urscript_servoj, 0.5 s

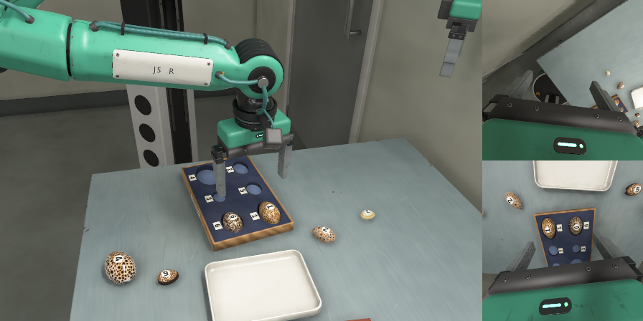R joints 13 66 -40 117 58 -80 76, 411 -386 968, -2 1 -100, -58 -82 0, 110. L joints 75 11 -82 73 -106 91 -118, 651 -14 1108, 0 0 -100, 0 -100 0, 110. Torso joints 860. Camera 682 -893 1412, -41 71 -58, 87 50 0
servoj([0.2304, 1.1536, -0.6960, 2.0344, 1.0208, -1.3944, 1.3193]) # right
rq_move(0) # right
servoj([1.3075, 0.1854, -1.4293, 1.2809, -1.8465, 1.5824, -2.0658]) # left
rq_move(0) # left
set_torso([0.860])

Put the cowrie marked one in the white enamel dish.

servoj([0.2875, 1.0372, -0.7209, 2.0140, 0.9450, -1.4797, 1.4234]) # right
servoj([1.3077, 0.1847, -1.4293, 1.2816, -1.8466, 1.5829, -2.0645]) # left
